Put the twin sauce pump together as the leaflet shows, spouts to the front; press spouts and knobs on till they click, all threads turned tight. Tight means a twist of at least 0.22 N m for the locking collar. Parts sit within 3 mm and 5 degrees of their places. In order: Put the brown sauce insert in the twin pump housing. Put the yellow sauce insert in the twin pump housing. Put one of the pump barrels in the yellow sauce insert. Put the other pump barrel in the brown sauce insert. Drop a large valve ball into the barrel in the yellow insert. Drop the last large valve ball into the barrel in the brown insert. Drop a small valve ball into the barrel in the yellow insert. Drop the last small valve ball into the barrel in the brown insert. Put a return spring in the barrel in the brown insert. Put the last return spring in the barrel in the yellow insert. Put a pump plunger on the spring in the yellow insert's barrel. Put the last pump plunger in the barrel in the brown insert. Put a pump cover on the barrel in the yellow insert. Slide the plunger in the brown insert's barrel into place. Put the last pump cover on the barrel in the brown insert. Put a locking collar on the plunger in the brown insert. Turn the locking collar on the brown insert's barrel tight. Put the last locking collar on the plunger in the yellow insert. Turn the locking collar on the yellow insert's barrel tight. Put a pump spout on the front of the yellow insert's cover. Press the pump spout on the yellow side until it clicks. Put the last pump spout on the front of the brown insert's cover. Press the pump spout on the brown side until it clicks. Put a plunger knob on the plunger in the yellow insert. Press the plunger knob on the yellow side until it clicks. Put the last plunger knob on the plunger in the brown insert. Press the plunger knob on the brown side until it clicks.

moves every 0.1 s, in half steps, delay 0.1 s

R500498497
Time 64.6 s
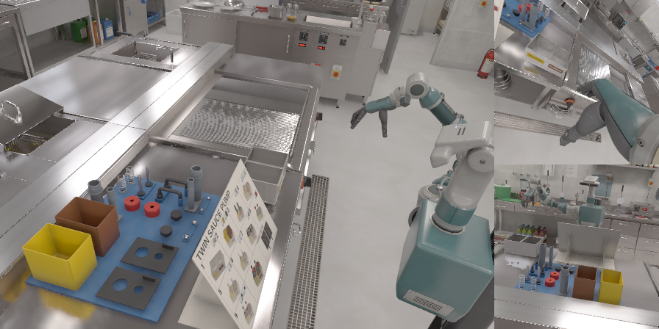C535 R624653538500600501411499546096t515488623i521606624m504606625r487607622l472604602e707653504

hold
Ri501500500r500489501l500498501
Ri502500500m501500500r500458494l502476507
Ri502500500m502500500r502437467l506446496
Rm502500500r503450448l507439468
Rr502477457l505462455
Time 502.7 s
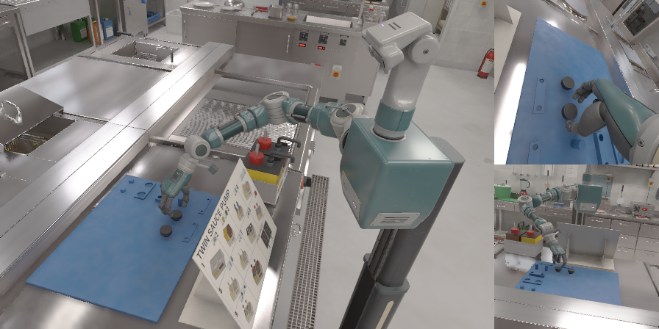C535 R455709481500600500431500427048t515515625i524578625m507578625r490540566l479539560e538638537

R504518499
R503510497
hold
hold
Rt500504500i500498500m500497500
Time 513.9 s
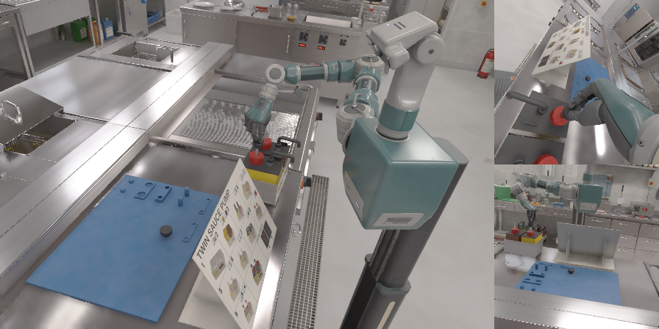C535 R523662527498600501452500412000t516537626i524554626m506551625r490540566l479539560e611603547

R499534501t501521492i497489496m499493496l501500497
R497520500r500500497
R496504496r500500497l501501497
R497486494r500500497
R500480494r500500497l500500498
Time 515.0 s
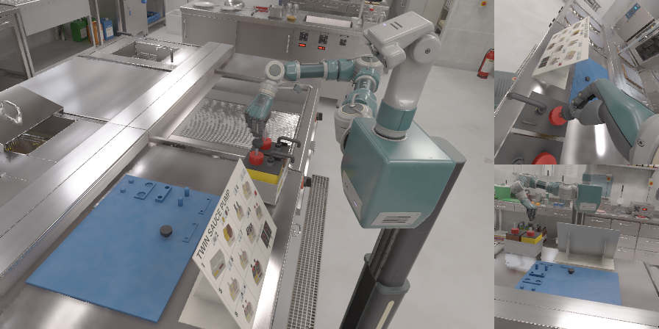C535 R523660528499600501453500412000t515543624i524550625m506548624r490541557l478541551e611602547

Rt501512495i498494497m500496498r499501498l500501499
Rt500503499i499498499m500500501l500501498
R500494497t500500499i500502500m500503501r500500499l500500499
R500486497t499489501i502512502m500514502r500498502l501498502
R500484497t499477501i502523502m500521501r500499506l501498505
R500490497t500474500i502526500m500526500r500499509l501498508
Rt500482500i499517499
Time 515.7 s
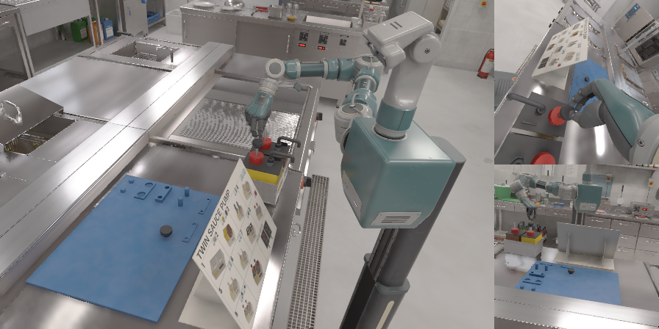C535 R523658528499600501453500412014t515533625i525562627m506561626r490540558l479540553e612602547

Ri498507498m500509499
Rt500498500m500502500r500500502l500500502
hold
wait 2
Rr500501500
R501498499e497522503
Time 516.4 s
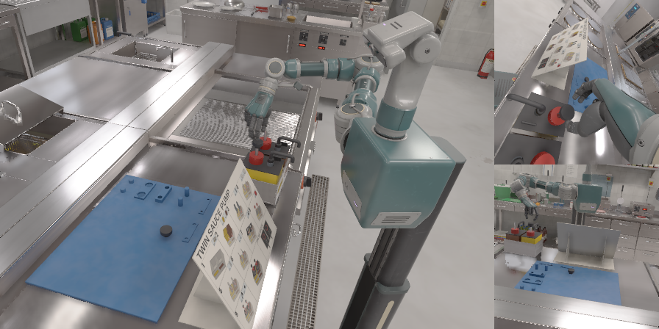C535 R523657528499600501453500412048t515515624i524578625m506578625r490540566l479539560e612602547

Re501542504
Re501548504
Re496548504
Re496548504
R499498496
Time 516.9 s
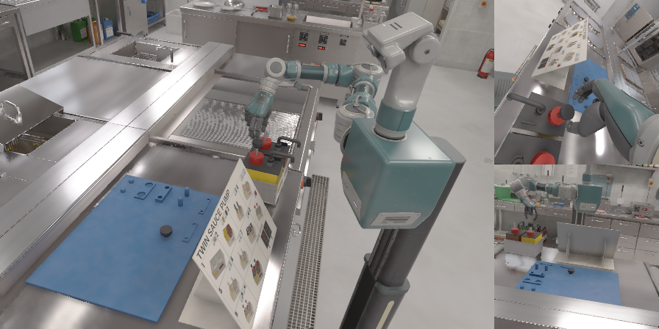C535 R523657528499600501453500412048t515515624i524578625m506578625r490540566l479539560e612611548

Re494550500
R500498497e494558500
Re490560499
Re490544499
Re489544497
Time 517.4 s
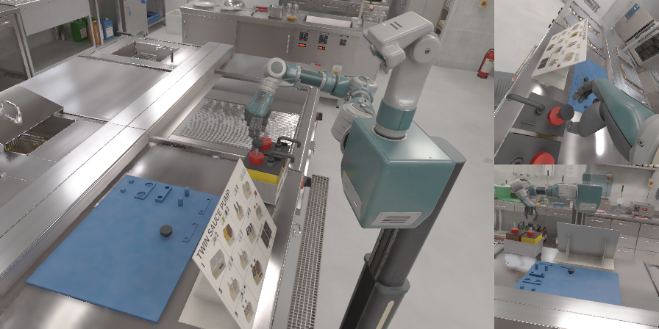C535 R523657528499600500453500412048t515515624i524578625m506578625r490540566l479539560e610623548

hold
Re496516499
hold
hold
hold
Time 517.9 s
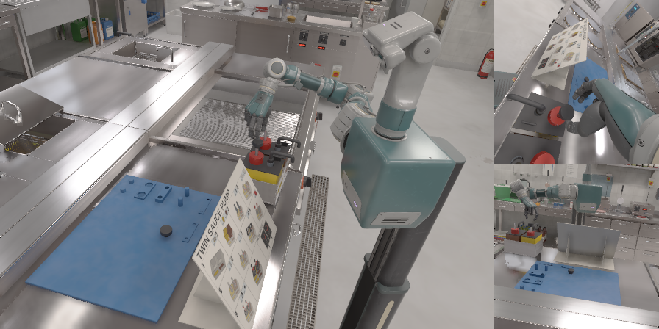C535 R523657528499600500453500412048t515515624i524578625m506578625r490540566l479539560e609630548

R487496485
R468492469
R445494447
R430498435
R421504426
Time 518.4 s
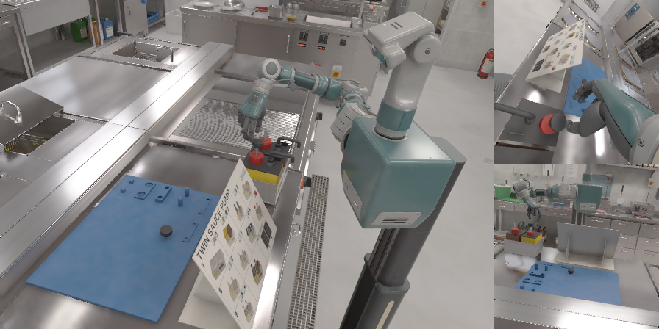C535 R513656519500600500453500412048t515515624i524578625m506578625r490540566l479539560e599625551

R420508425
R421510423
R421512423
R421516423
R421522423
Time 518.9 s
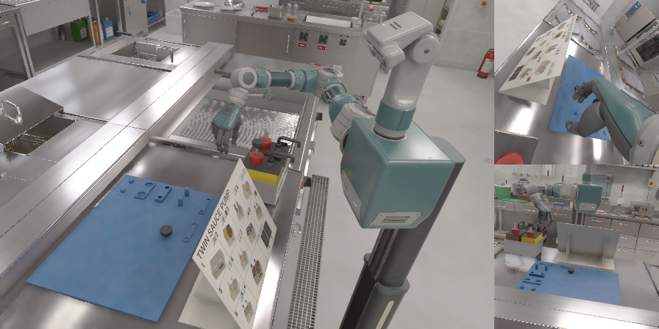C535 R495658502500600501453501412048t515515624i524578625m506578625r490540566l479539560e581618553

R422526425
R424528426
R427534429e403474470
R428538430
R428544433
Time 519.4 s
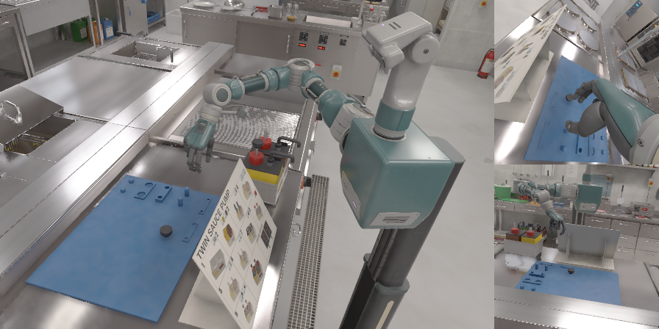C535 R475666484500600501453501412048t515515624i524578625m506578625r490540566l479539560e554611549

R431552433
R435560437
R441568440
R448578447e431522450
R455586457499500501500e438530451
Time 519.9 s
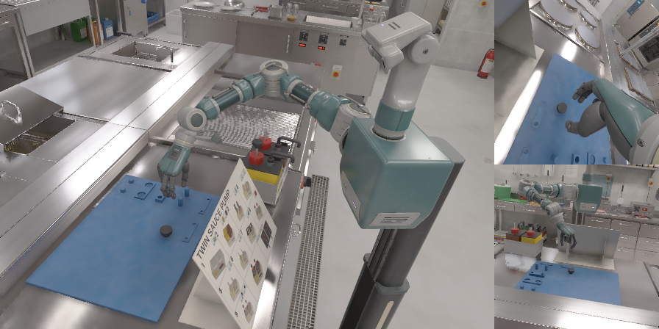C535 R457681468500600500453501412048t515515624i524578625m506578625r490540566l479539560e532610537

R467590468e453540457
R478590476e463550464
R490578487e476544474
R497560494
R500528497
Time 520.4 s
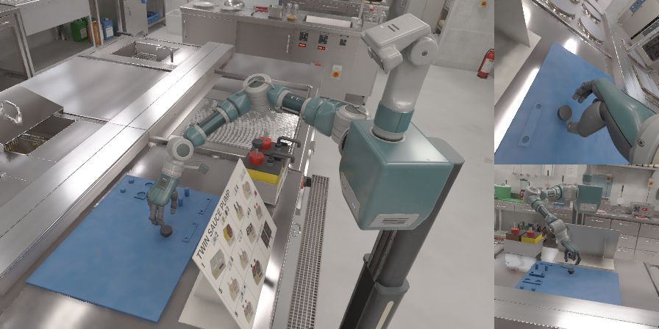C535 R450703462501600500453500412048t515515624i524578625m506578625r490540566l479539560e520620527

R503512497
R503500497
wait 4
R506498497
hold
R504498499
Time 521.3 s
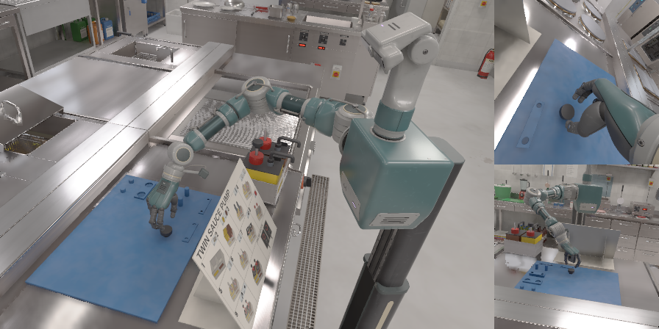C535 R450705462500600500453500412048t515515624i524578625m506578625r490540566l479539560e519622526

hold
hold
R503512497
R501526496
R501534496500502500500
R501530496
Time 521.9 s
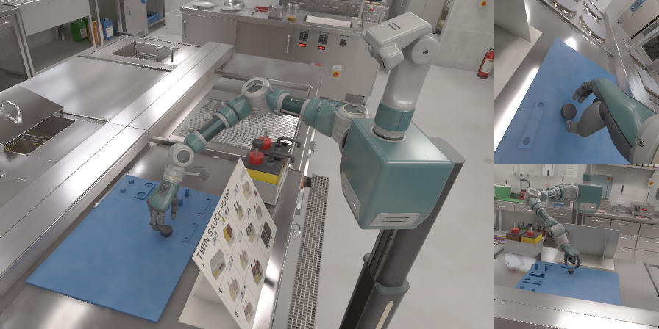C535 R450708462500600500453500412048t515515624i524578625m506578625r490540566l479539560e519623525

R503526497
R503520497
hold
R503502497
hold
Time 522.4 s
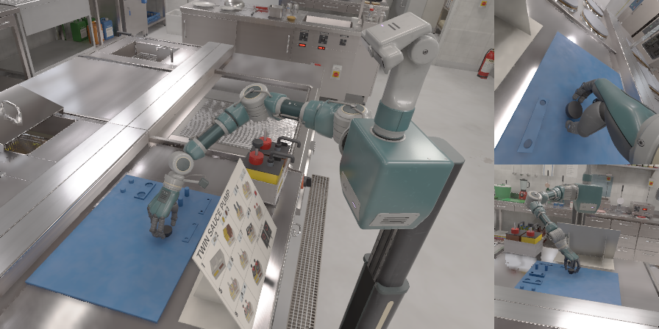C535 R450714462500600500452500412048t515515624i524578625m506578625r490540566l479539560e518627524

Rt500505500i500495500m500495500
hold
Rt500505500m500495500
Rt500504500i500496500m500495500
Rt500504500i500496500m500495500
Rt500499500i500496500m500499500
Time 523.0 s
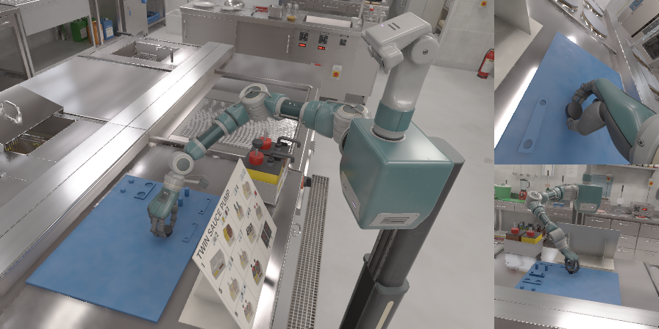C535 R450714461500600500452500412037t515521624i524572625m506573625r490540566l479539560e518627524

Ri500496501m500501500
Rt500504499i499500500m500497499
Rt501512498i499498499m500494498r500500498l500500498
Rt501515497i499497498m500493498r500500497l501500497
Ri500495499
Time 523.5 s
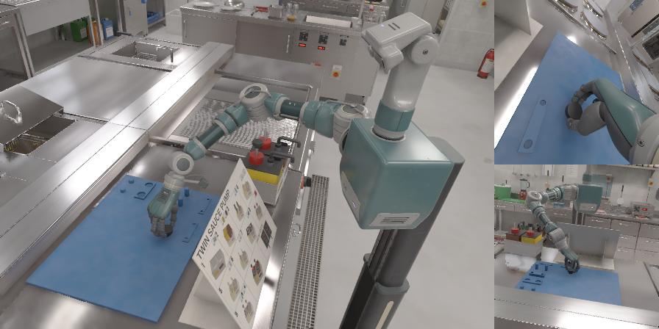C535 R450714461500600500452500412035t515521624i523570625m506571625r490541565l479539559e518627524

Rm500493498r500500497l501501497
Rr500500497
Ri499494499m500492498l500500498
Rt500513498r500500497l500500498
R503486497l500500498
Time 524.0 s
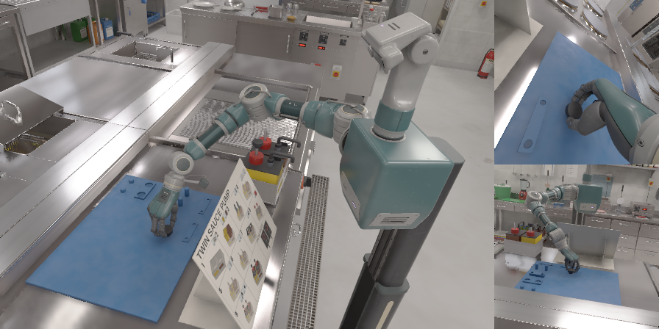C535 R450714461500600500452500412033t515522624i524570625m506571625r490540561l479540555e518627524

R501466499t501514497r500501497l500501498
R503438503t501515497l500501498e504464513
R504412510e515452522
R509398520i499494498m500491497r500501499l500501499e527448532
R513394535l500501499e537454539
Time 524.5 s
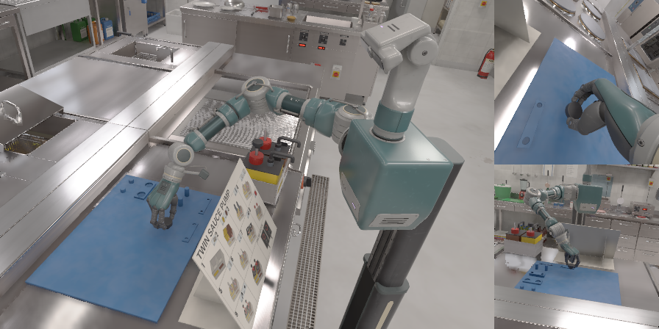C535 R450701463500600500452500412033t515522624i524570625m506571626r490541557l478541552e522618528

R518402551e546464542
R521408562t501517496i499493499r499501499e554470544
R528418572
R534426577501498501500
R537432583
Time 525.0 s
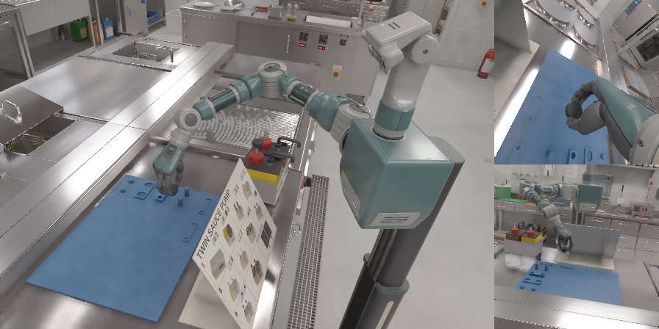C535 R455678478499600500452499412033t515522624i524569625m506571625r490542556l478542551e536611540

R542440586500500500500
R548446588
R552454590
R557458588
R561462587
